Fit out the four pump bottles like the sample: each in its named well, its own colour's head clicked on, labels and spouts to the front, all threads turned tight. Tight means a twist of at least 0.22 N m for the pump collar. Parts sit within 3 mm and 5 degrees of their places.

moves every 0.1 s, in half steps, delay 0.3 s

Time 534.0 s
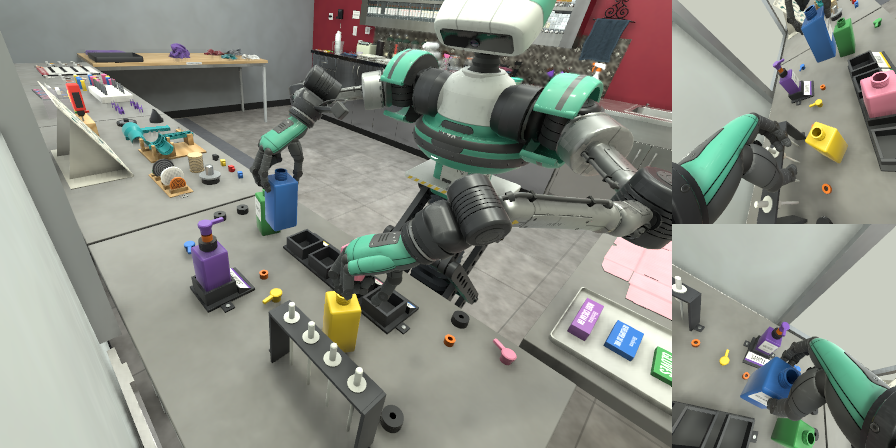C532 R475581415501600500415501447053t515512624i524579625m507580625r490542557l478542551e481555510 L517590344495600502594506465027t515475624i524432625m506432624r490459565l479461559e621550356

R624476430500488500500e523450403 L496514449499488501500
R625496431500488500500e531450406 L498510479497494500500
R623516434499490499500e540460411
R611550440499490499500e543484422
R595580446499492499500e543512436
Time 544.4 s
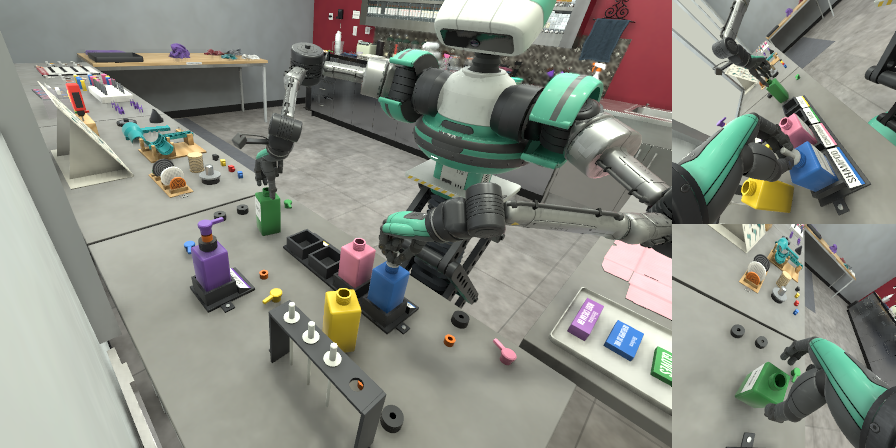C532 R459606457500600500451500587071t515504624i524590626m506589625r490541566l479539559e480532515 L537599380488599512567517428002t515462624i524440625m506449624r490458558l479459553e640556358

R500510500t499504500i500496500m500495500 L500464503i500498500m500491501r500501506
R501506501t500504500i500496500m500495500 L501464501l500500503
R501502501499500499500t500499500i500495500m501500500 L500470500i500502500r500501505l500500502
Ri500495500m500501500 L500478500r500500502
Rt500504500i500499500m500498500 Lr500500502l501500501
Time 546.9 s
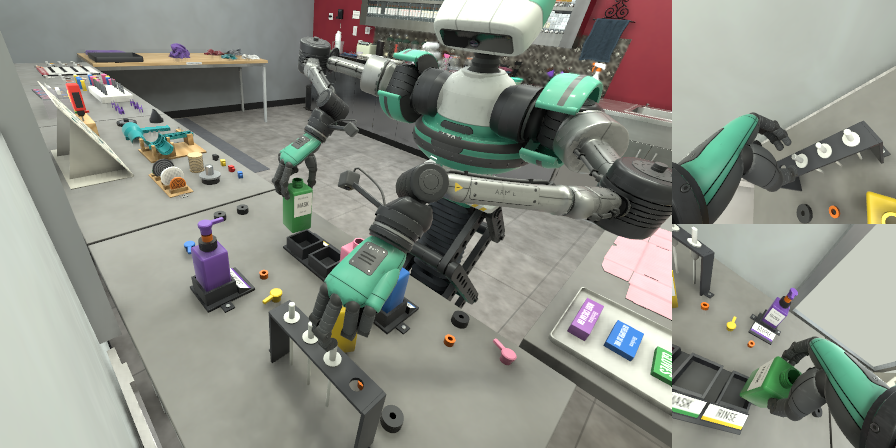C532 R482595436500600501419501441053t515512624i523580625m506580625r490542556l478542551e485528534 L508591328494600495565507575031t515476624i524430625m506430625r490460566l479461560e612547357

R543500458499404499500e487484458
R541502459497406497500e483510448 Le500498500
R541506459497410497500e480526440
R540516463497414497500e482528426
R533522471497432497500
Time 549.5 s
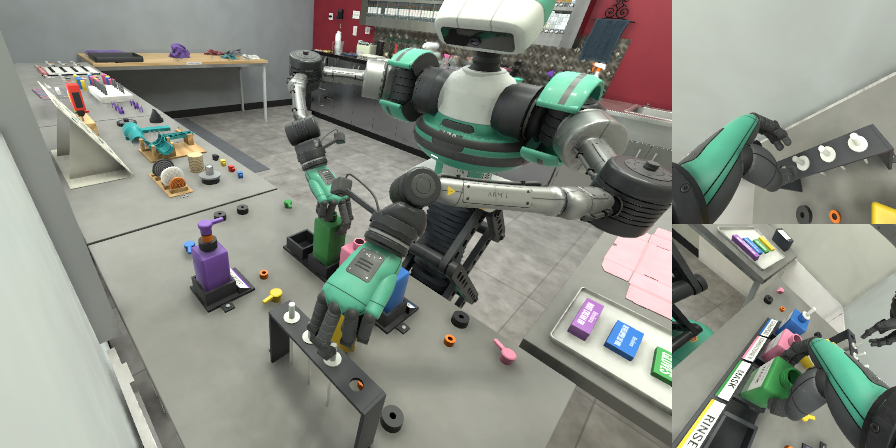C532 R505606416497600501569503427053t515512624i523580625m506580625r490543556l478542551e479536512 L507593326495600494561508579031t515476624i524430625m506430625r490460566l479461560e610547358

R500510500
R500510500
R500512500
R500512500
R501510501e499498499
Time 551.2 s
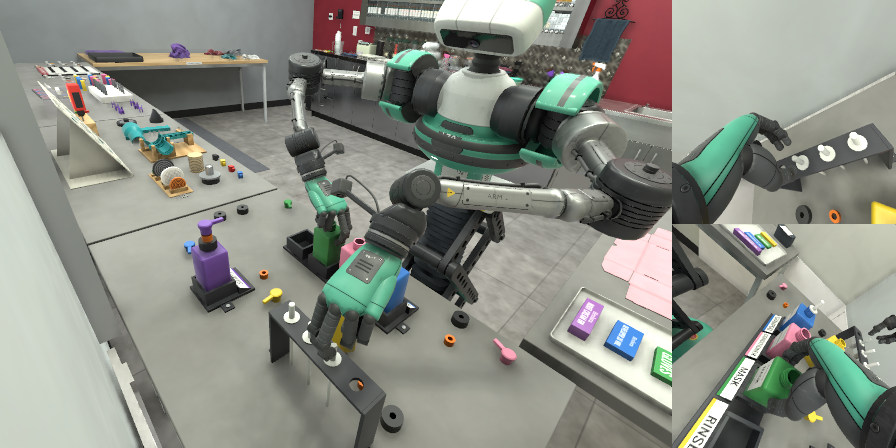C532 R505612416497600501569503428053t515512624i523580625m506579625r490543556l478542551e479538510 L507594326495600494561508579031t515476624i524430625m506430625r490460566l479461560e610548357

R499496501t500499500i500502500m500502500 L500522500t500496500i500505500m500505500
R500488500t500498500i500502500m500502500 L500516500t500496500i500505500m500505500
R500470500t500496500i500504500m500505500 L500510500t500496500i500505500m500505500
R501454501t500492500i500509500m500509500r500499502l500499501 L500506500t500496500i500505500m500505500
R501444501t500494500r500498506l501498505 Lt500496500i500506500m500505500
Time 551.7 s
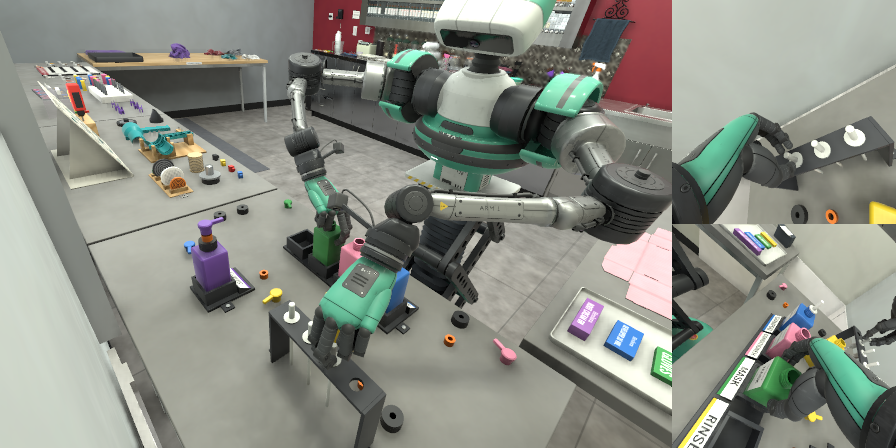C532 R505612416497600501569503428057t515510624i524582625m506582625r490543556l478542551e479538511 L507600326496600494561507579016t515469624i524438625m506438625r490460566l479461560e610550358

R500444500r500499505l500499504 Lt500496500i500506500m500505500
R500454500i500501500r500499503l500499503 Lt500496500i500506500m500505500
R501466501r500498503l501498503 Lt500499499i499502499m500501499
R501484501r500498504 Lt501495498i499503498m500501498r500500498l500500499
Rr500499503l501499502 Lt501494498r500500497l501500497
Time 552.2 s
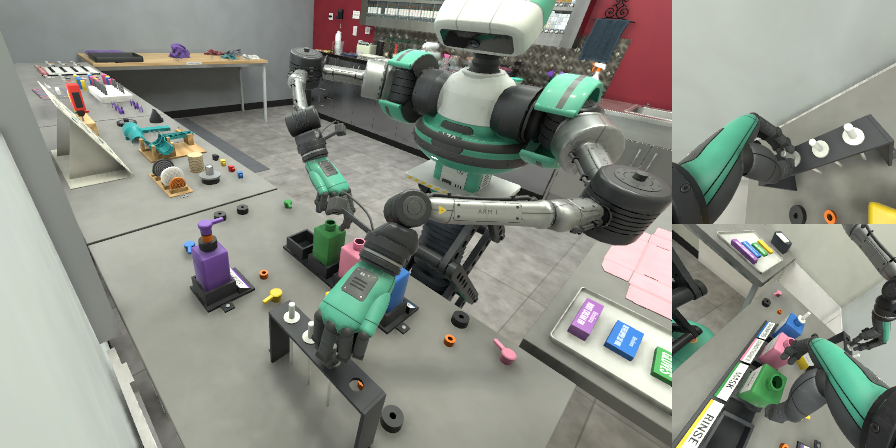C532 R505599416497600501569503427074t515503624i524591625m506591625r490541561l478540555e480534513 L507601326496600494561507579004t515464625i524446626m506446626r490460566l479461560e609551358

Rr500500502 Lm500502499
Rr500501501l500501501 Li499503499m500502500r500500497l501500497
Rr500501501 Lt501495499r500500497
Rl500501501 Ll500499498
Li499504499r500499498
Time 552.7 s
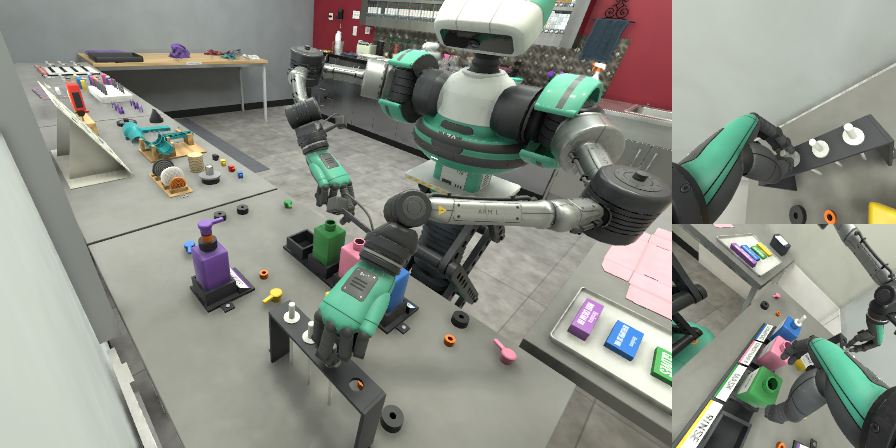C532 R505596416497600501569503427074t515502624i524591625m506591625r490539565l479538558e480533513 L507601326496600494561507579002t515463624i524446625m506446624r490460563l479461557e609551358

R500498497l500500501 Lr499499498l500499499
Ll500499499
hold
hold
R478492515500504500500t500505500i500495500m500495500e502492518 L501470501t501494498m500502499r500499499l500500499
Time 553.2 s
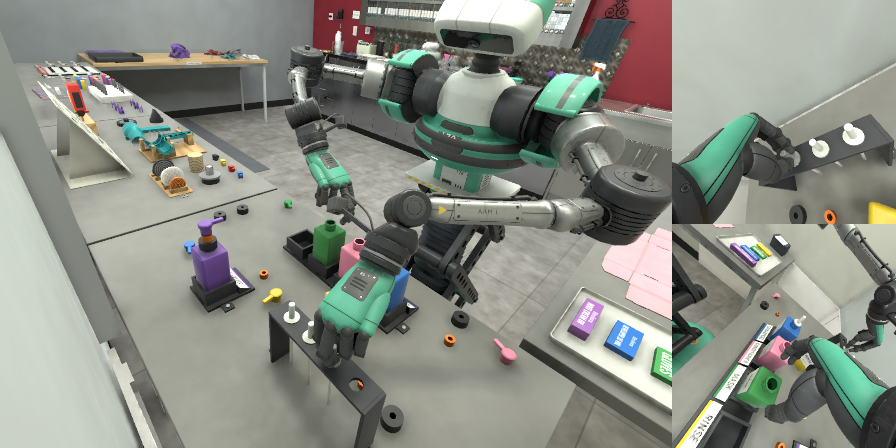C532 R505596416497600501569503427074t515502624i524591625m506591625r490540566l479539559e480533513 L507601326496600494561507579002t515463624i524447626m506446625r490459560l479460555e609551358

R451486531500512500500 L501436501
R415494552499520499500t500505500i500495500m500495500 L499398501
R389508568499526499500t500505500i500496500m500496500 L499374501e496450499
R374520579499530499500i500498500m500498500l500500499 L499372504e492444500
R372528580499532499500t500501500i500498500m500498500l501500500 L499388513e492452503
R374536579500532500500t500502500i500498500m500498500 L498418545e492466503
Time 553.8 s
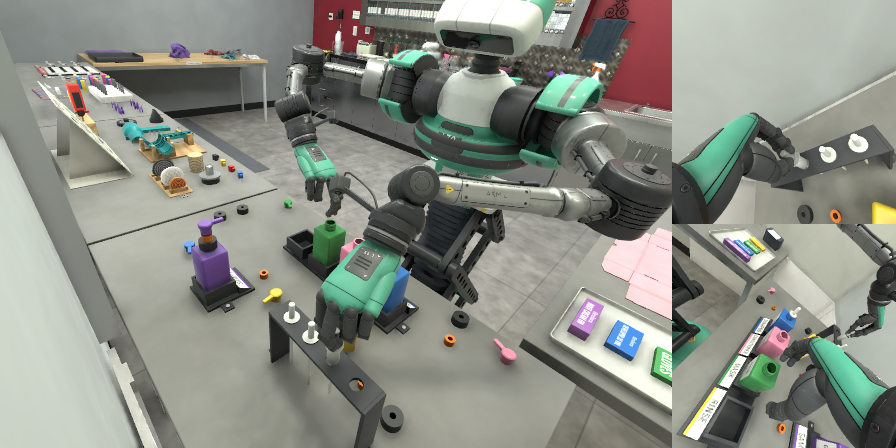C532 R495594421498600501563502422065t515507624i524586625m506586625r490540566l479539560e481533521 L507589325496600494561507579001t515463624i524447626m506446625r490458559l478459553e609547358

R372538577500530500500t500501500i500499500m500499500 L498442584e494476503
R373542576500530500500 L498464616500500500500e492484503
R373546576500530500500 L495474636e483486506
R376556576500530500500 L494486643e471488511
R379560570500528500500 L494490643e461488515
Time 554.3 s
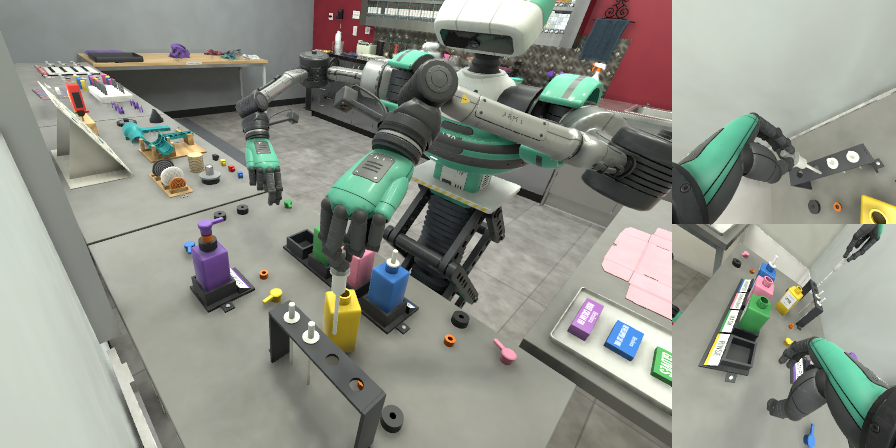C532 R461603442499600500538501408057t515511624i524583625m506583625r490540566l479539560e485538537 L506563335496600494561507579001t515463624i524447626m506446625r490458559l478459553e608536358

R391570563500526500500 L496496644e450488521
R408578554500522500500 L494502646e443492526
R437568534499516501500 L494504646e436492533
R469552515 L496508644e435478540
R490526502500502503500 L497510640503500500500e439456547
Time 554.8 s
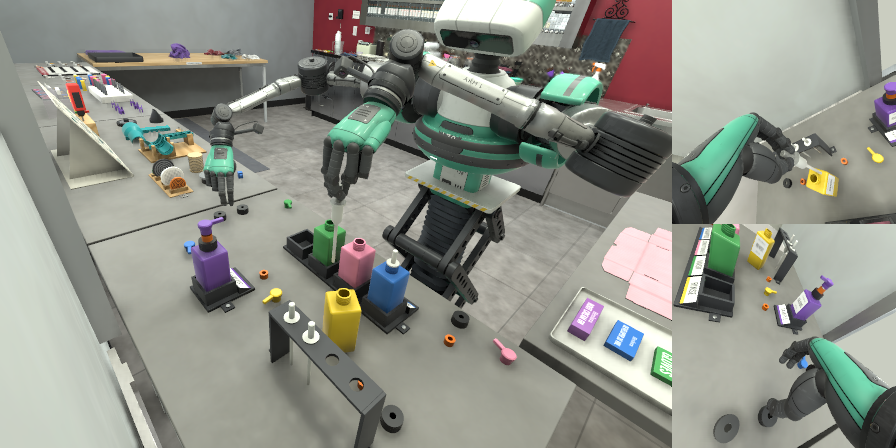C532 R429618462501600500513500401057t515511624i524583625m506583625r490540566l479539560e484543535 L505558372495600494561508579001t515463624i524447626m506446625r490458559l478459553e600532361

R500510500 L498516627e445444553
L500520593e460450542
L499522557e477474528
L499516524
hold
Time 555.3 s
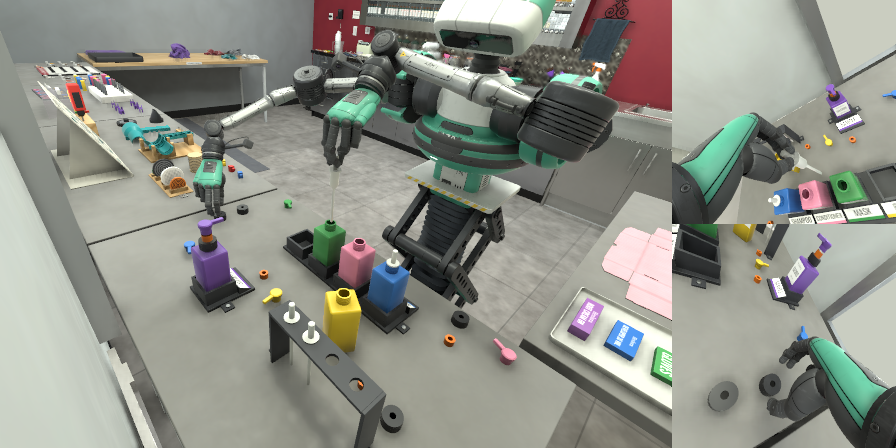C532 R420629467500600500506500400057t515511624i524583625m506583625r490540566l479539560e482549529 L504561409495600494561507579001t515463624i524447626m506446625r490458559l478459553e584524372

hold
hold
hold
L500506503497500500500
L502514504494500500500
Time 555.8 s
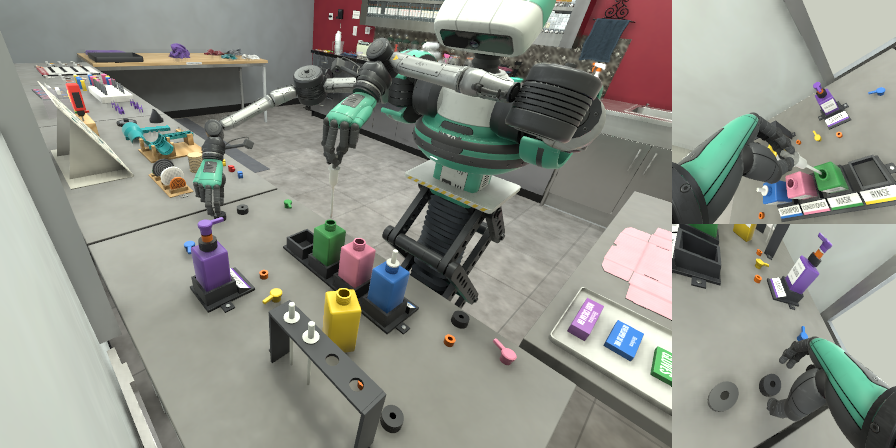C532 R420629467500600500506500400057t515511624i524583625m506583625r490540566l479539560e483548529 L504564416495600495561507579001t515463624i524447626m506446625r490458559l478459553e580521376

L500530503
L500544500
L501560499
L501570499
L500572500e496530496
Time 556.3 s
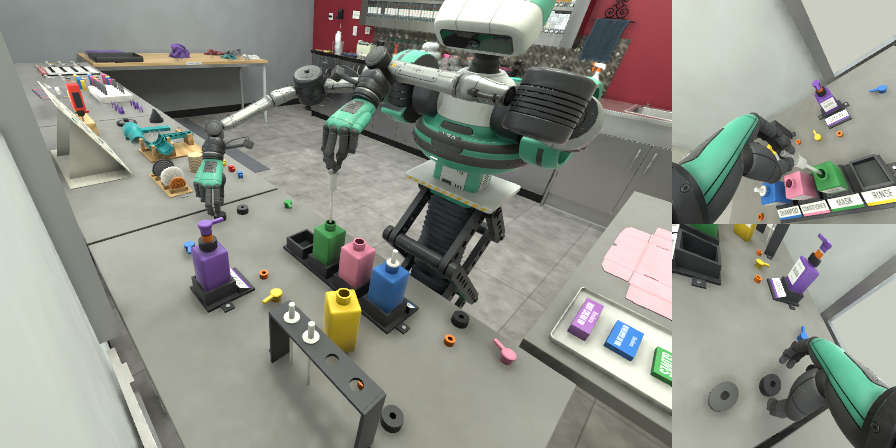C532 R421629467500600500506500400057t515511624i524583625m506583625r490540566l479539560e483548529 L504567417495600492561509579001t515463624i524447626m506446625r490458559l478459553e579522376

L500566500e494524500
L500552500e494518503
L500540500
L501536501
L501536499
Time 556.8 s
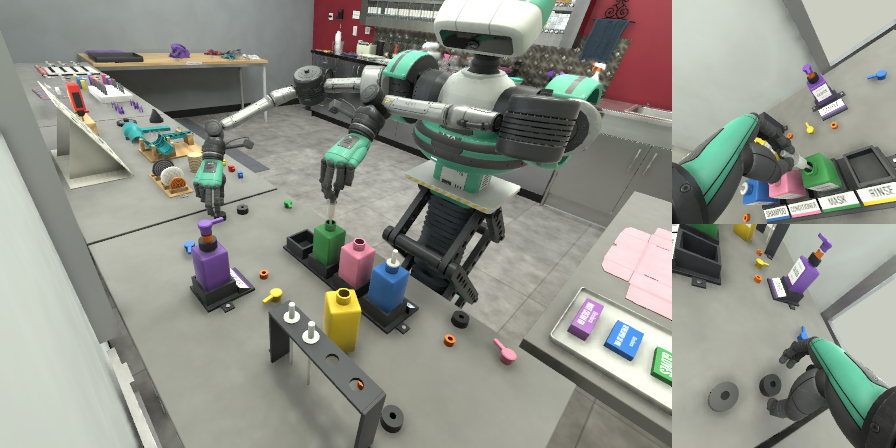C532 R420629467500600500506500400057t515511624i524583625m506583625r490540566l479539560e483549529 L504586417496600492561509579001t515463624i524447626m506446625r490458559l478459553e578530376

L499528499
L500526500
L501520501
L500512500
L501506499
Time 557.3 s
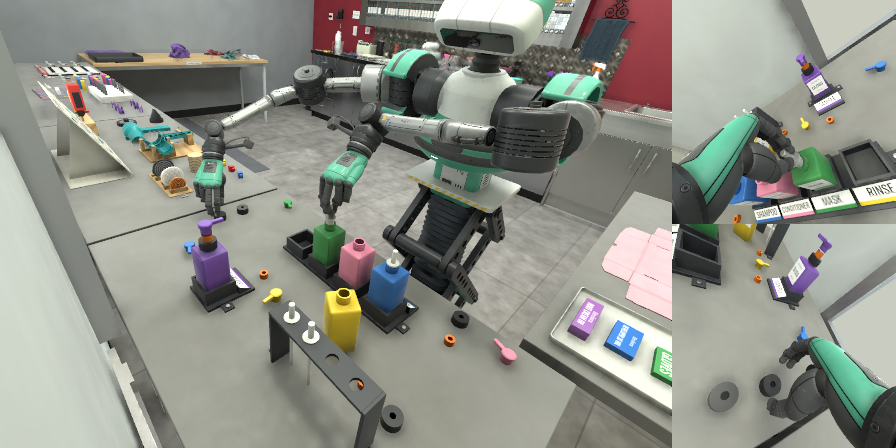C532 R421629467500600500506500400057t515511624i524583625m506583625r490540566l479539560e483548529 L504595417495600492561509579001t515463624i524447626m506446625r490458559l478459553e577534376

hold
hold
hold
R501506501501500499500t500505500i500495500m500495500 Lt501497499i499502499m500501499
R502516504 Lt501500500i500501500m500501500
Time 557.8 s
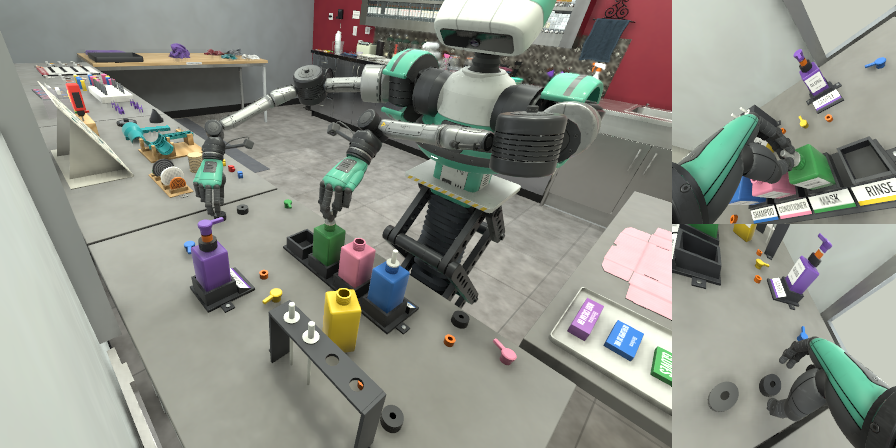C532 R421629467500600500506500400057t515511624i524583625m506583625r490540566l479539560e483548529 L504598417495600492561509579001t515463624i524447626m506446625r490458559l478459553e577536376

R502522504i500495500m500495500 Lt500501500i500499500m500499500
R500524503t500504500i500495500m500495500 Lt500501500i500498500m500498500
R500518500501500501500t500504500i500495500m500495500 L500496500t500502500i500497500m500497500
R500514500t500504500i500495500m500495500 L500492500t500503500i500497500m500497500
R500508500t500504500i500495500m500495500 L500480500t500508500i500490500m500491500r500500502l500500502
R500504500t500504500i500495500m500495500 L501470501r500501505
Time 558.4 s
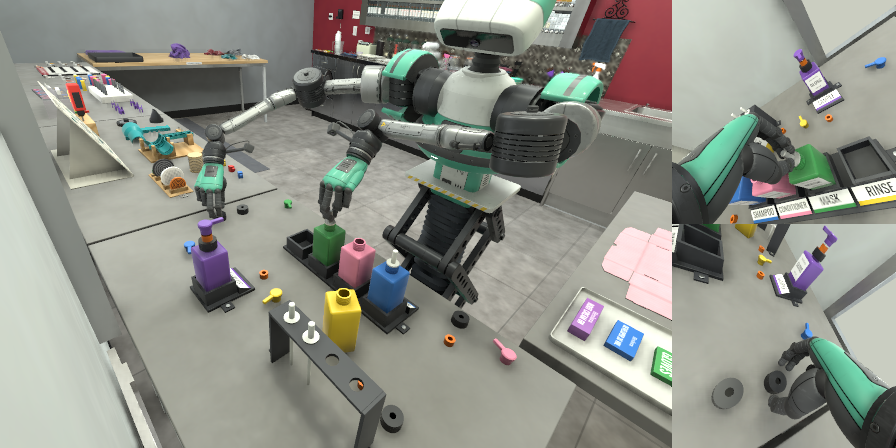C532 R421633468501600501506501400046t515516624i524577625m506577625r490540566l479539560e482550527 L504598417495600492561509579004t515465624i524445626m506445625r490458559l478459553e577536376

Rt500504500i500495500m500495500 L501464501t500504500m500494500
Rt500504500i500495500m500495500 L500464500r500501504l500500502e501476501
R501500501t500499500i500495500m500494500 L500470500r500500502e500478503
Rt500505499i500498499m500498499 L500478500r500500502e501492499
Rt501514497i499496498m500496497r500500498l500500498 L501488501l500500502e500498500
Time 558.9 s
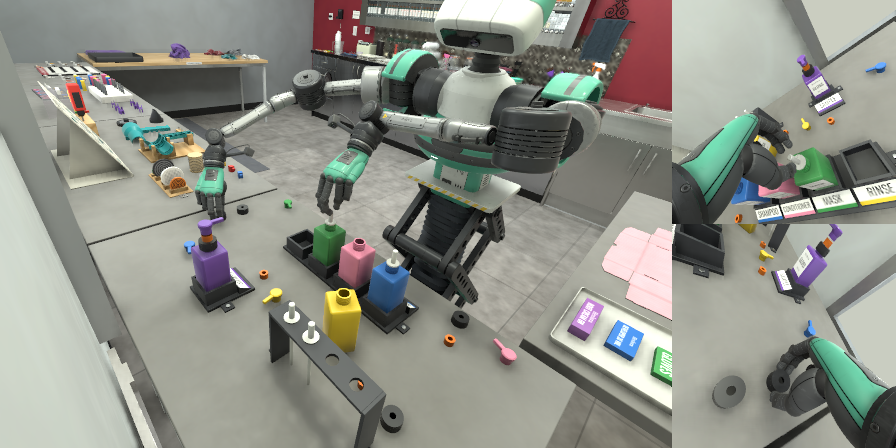C532 R421636468500600501506501400032t515521624i524569625m506569626r490540566l479539560e482551526 L504593417495600492561509579022t515472624i524435626m507436625r490459563l478459555e578534376

Rt502523495i499494498m500494497r500500497l500500497
Rt502521495i499492498m500492497
Ri499490498m500490497r500500497l501500497
Rm500489496r500500497 Ll501501501
Rl501501498
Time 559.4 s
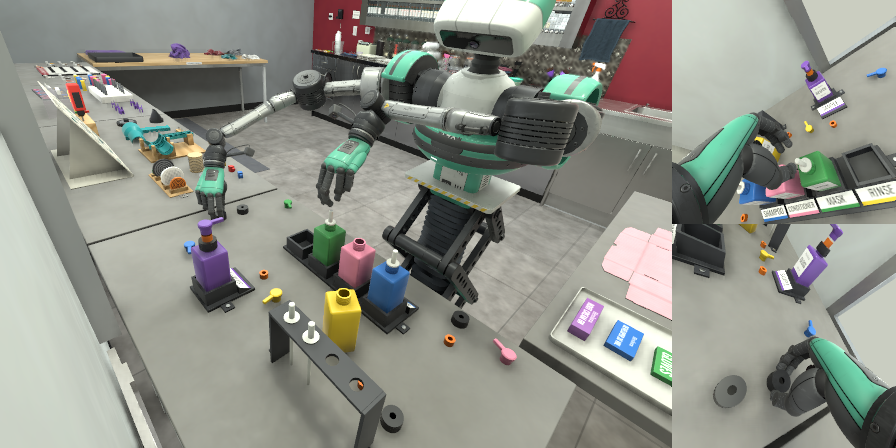C532 R421636468500600501506501400029t515524624i524567625m506567625r490540564l479539558e482551527 L504588417495600492561509579022t515472624i524434626m507435625r490459566l478460558e578531376

R501484499r500500497l500500498 L504498484500496500500t500505500i500495499m500494500
R506458497500498500500 L513498457501492501500t500511500i500489499m500488500
R522428485500490500500r500501497l500500498 L526504420503484500500t500515500i500484500m500484500
R553408467499478499500 L539514383503476500500t500513500m500487500e569506447
R578404452500468500500 L545524359506470500500m500493500e582508445
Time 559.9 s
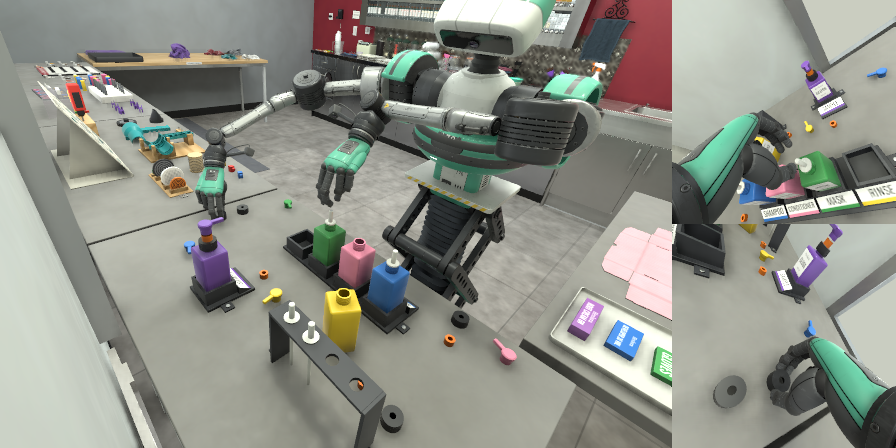C532 R421636468500600501506501400028t515524624i524566625m506567625r491540560l480539555e482551527 L505588417495600492561509579023t515472624i524434626m507435625r490459566l478460559e578531375

R595412443500462500500r499501499l500501499 L547532351506468500500t500503500e586514449
R604426436501458499500 L547538351504468498500e584518458
R607434433500454497500 L547540354503470500500e577518468
R610440433500454497500r500501499l500501499 L545544356503470500500e566520477
R614444432500452497500 L544552357503470500500e550524484
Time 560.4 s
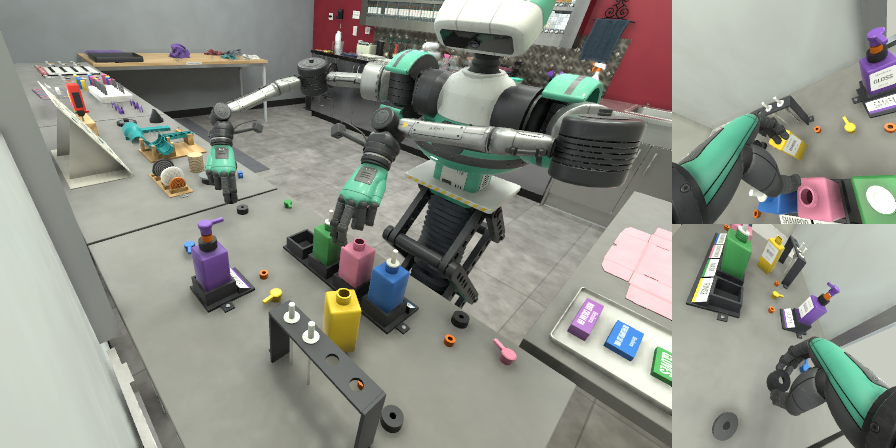C532 R433615460500600501523501403028t515524624i524566625m506567625r491541557l479539552e484542536 L513591389497600495544506590057t515489624i524418626m507417625r490459566l479460559e596533362

R615450430501452499500 L544558360501470499500e541526489
R615452427500452500500 L544566363501470499500e528528494
R615458427499452499500 L539578374501474499500e513532498
R615462427500450497500 L532592390501478499500e500538503
R613468430500452497500 L523588420500484500500e487538505
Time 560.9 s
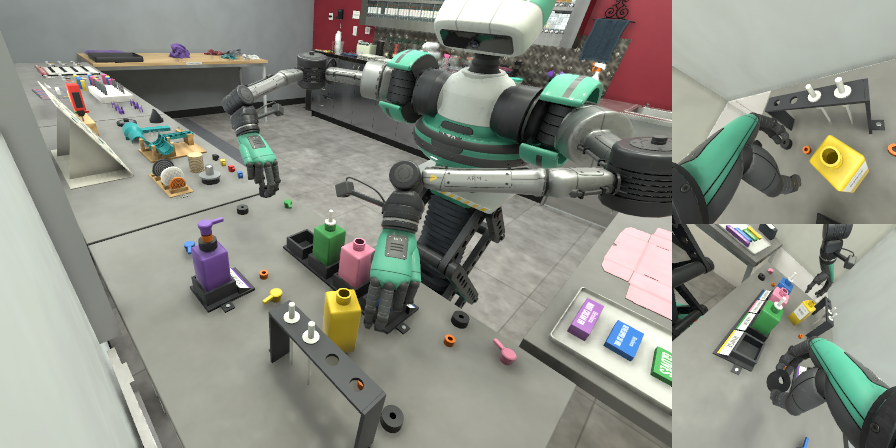C532 R464597441500600501564501423028t515524624i524566625m506567625r490542556l478541551e483538531 L526606347499600498514502599057t515490624i524417626m507417625r490459566l479460559e613539356

R610474433499454499500 L512570459500490500500
R592484444499462499500 L502544486
R564498461500472500500 L499518499
R536506479499486499500
R514506494499494499500
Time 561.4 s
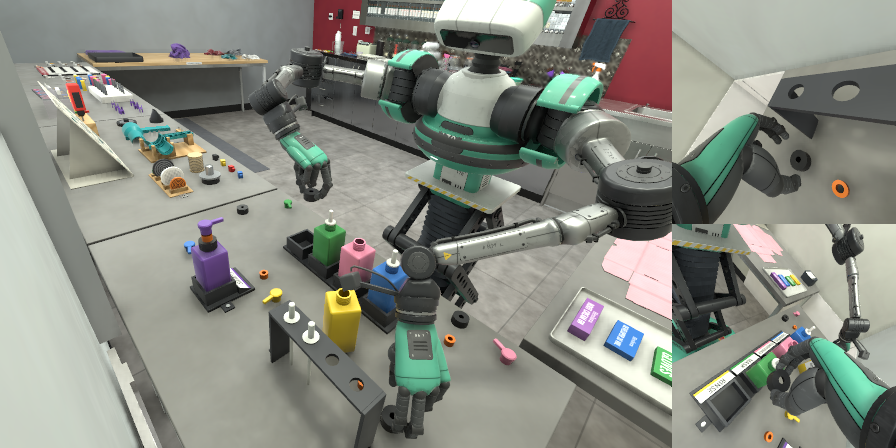C532 R495588421500600501591500458028t515524624i524566625m506567625r490542556l478541551e479534511 L534627322501600500496500600057t515489624i524417626m507417625r490459566l479460559e613548357

hold
hold
hold
R500498500
hold
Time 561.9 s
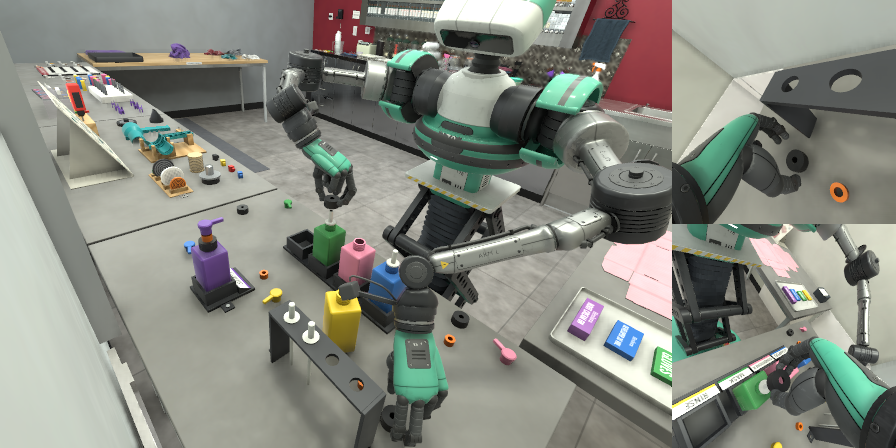C532 R504588416500600501596500471028t515524624i524566625m506567625r490542556l478541551e480534502 L534630322500600500496500600057t515489624i524417626m507417625r490459566l479460559e612549357

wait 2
R500502500
R501506499501500501500
R501510499
R503512500500500503500
R503512500
R501512501
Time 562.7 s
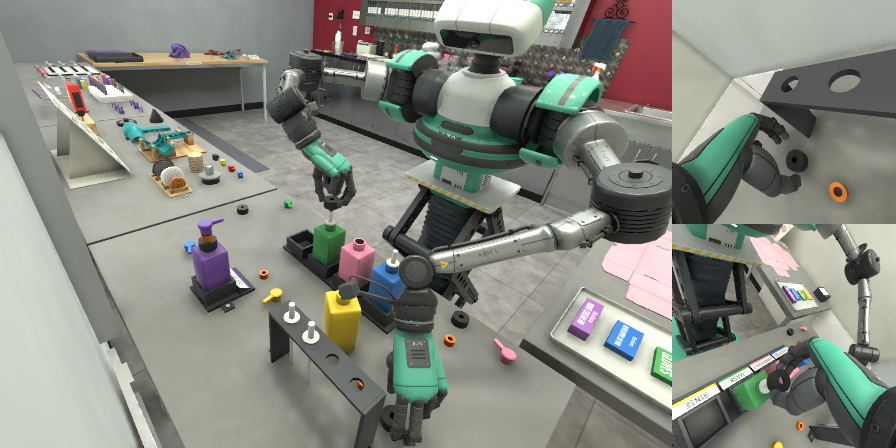C532 R504589416500600501596500471028t515524624i524566625m506567625r490542556l478541551e480535502 L534630322500600500496500600057t515489624i524417626m507417625r490459566l479460559e612549357

R500512500
R500510500
R500510500
R500510500
R500512500
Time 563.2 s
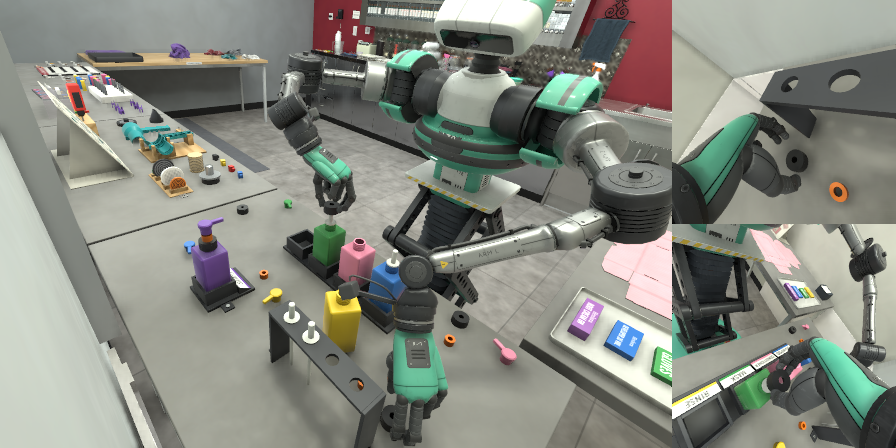C532 R504592416499600501596501471028t515524624i524566625m506567625r490542556l478541551e480536502 L534630322500600500496500600057t515489624i524417626m507417625r490459566l479460559e612549357

R501510501
R501510501
R501510501e500496500
R500512500
R501510499
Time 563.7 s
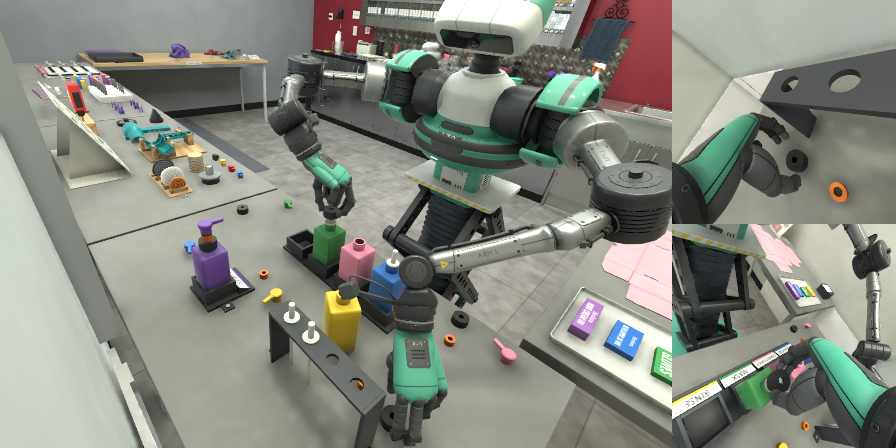C532 R504595416499600501596501471028t515524624i524566625m506567625r490542556l478541551e480537502 L534630322500600500496500600057t515489624i524417626m507417625r490459566l479460559e612549357

R500510500
R500510500
R501512501
R501512501
R500510500
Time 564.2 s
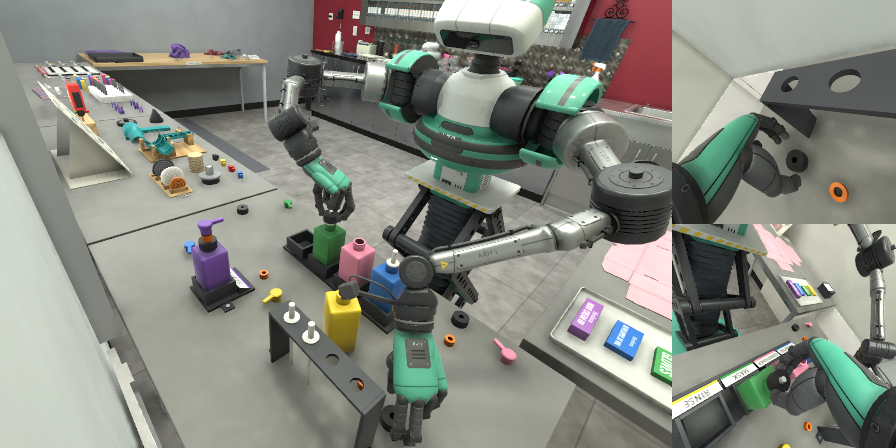C532 R504598416499600501596501471028t515524624i524566625m506567625r490542556l478541551e480537501 L534630322500600500496500600057t515489624i524417626m507417625r490459566l479460559e612549357

R500506500
hold
Rt502520495i498490497m499490497r500501500l500501500
hold
Lt500497500i500502500m500502500
L500506503t500494500i500505500m500505500
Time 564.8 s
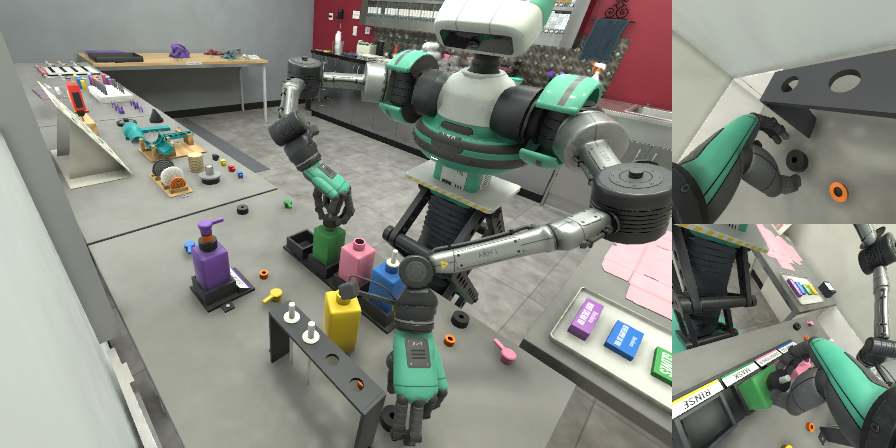C532 R505601416499600501596501471028t515524624i524566625m506567625r490543556l478542551e480539501 L534630322500600500496500600057t515489624i524417626m507417625r490459566l479460559e612549357

L500512503
L500520503t500495500i500505500m500505500
L499522501t500496500i500506500m500505500
L500520500t500496500m500505500
L500516500t500496500i500506500m500505500
L500512500501500501500t500496500i500506500m500505500
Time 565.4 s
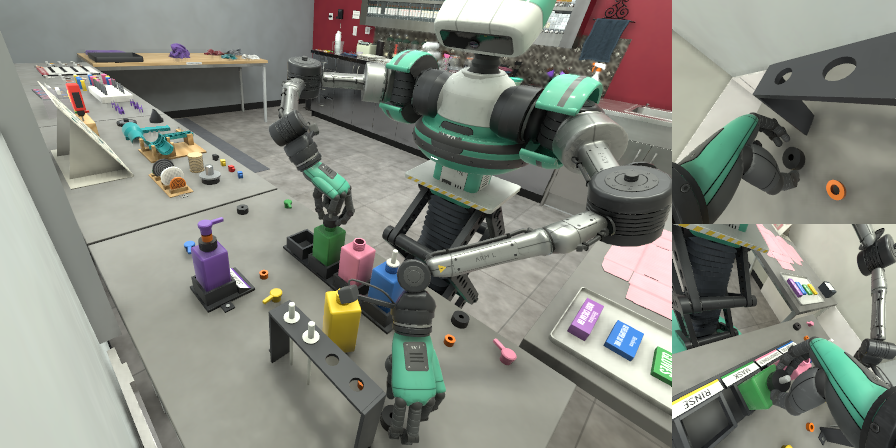C532 R505601416499600501596501471028t515524624i524566625m506567625r490543556l478542551e480539501 L534632322500600500496500600046t515484624i524423626m507422625r490459566l479460559e612551357

Lt500496500i500506500m500505500
Lt500496500i500506500m500505500
L500500500t500501500i500501500m500505500
Lt500501500m500505500
Lt501492499i499505499m500502499
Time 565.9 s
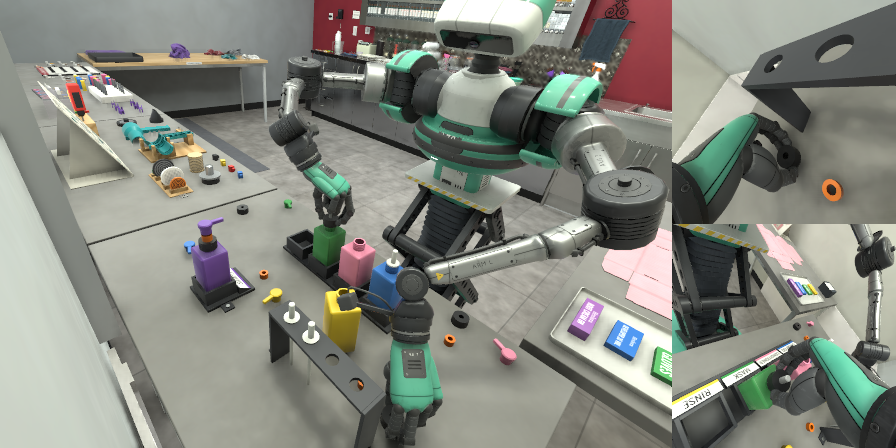C532 R505601416499600501596501471028t515524624i524566625m506567625r490543556l478542551e480539501 L534636322500600500496500600031t515478624i524432626m507431625r490459566l479460559e611553358

Lt501484497i499508498m500503498r500500497l500500498
Ll501500497
L500498500t501484496i499508498m499505498r500500497
L500478503m499506498r500500497l501499498
L500450506l500500498e511472494
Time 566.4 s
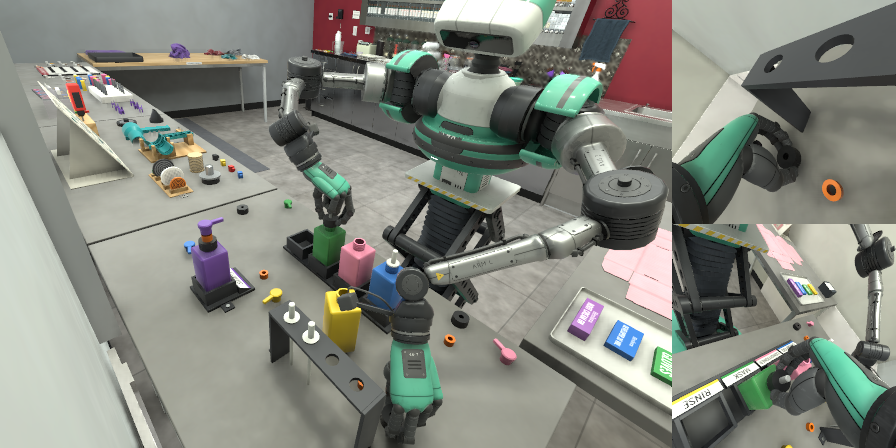C532 R505601416499600501596501471028t515524624i524566625m506567625r490543556l478542551e480539501 L534636322500600500496500600028t515477624i524434626m507433625r490459564l478460558e611553358

L502420524i498509498r500500497l500500498e520458491
L504398548i498510497l500500498e527454489
L505394573t502483496i498511497m500508498r500499497l500499498e524456492
L505400590t502481495i498512496m500509497l500499498e515460495
L504410603r500499498l500499498e507464498
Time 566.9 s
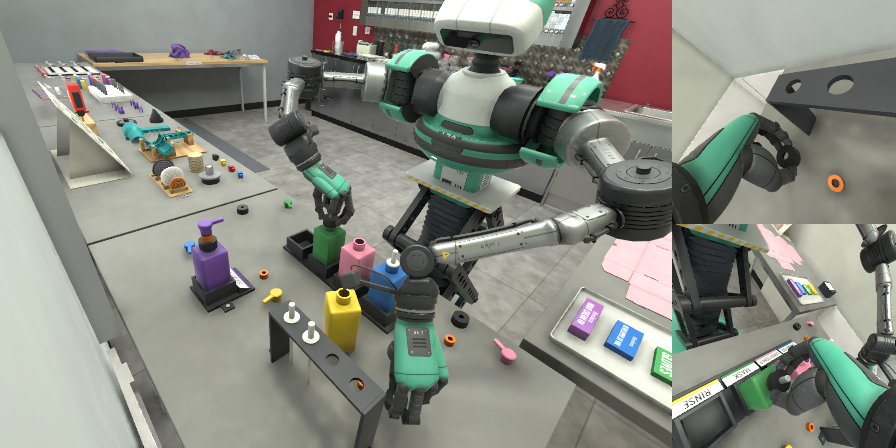C532 R505601416499600501596501471028t515524624i524566625m506567625r490543556l478542551e480538501 L534624326500600500496500600027t515476624i524434626m506433625r490460560l479460554e614548357

L505422612m500508497r500499498e493470502
L505426617l500499499
L506434621
L505444623e459466511
L505456617e448440520
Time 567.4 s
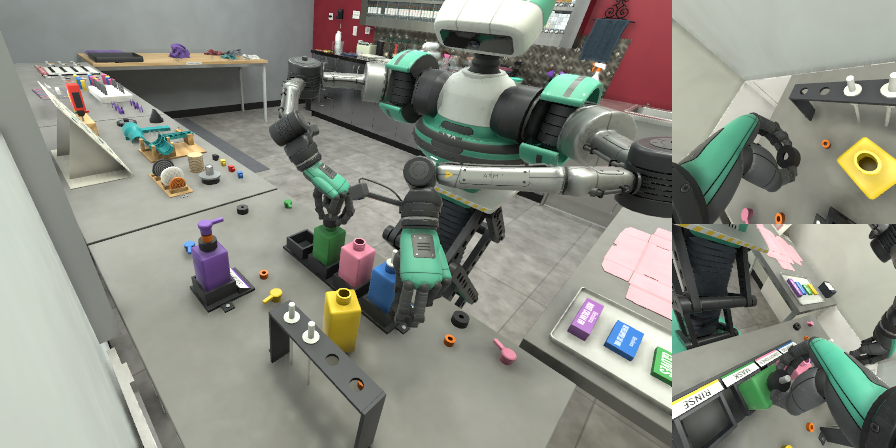C532 R505601416499600501596501471028t515524624i524566625m506567625r490543556l478542551e480539501 L535599351499600500496500600027t515476624i524434625m506433625r490458557l478459551e617538356

L504478592e454434523
L503498561e465454519
L501504531e479476511
hold
hold
